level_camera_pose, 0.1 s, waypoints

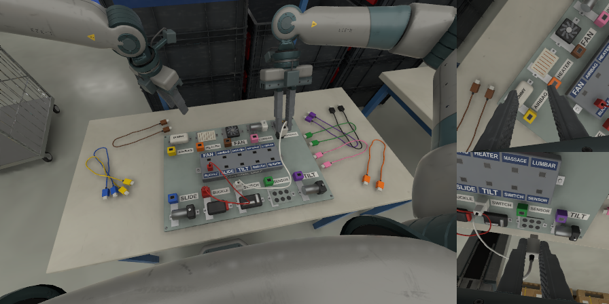R 167 432 366, 9 85 -52, 98 1 19, 19. L -166 432 453, 15 97 21, 83 -1 -56, 45. Base. Head -11 57. Camera 644, 0 84 54, 100 0 0
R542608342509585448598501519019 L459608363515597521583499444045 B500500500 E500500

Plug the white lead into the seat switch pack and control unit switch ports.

R542608341509585448598501519000 L445612374529591531574500433046 B499499500 E501499
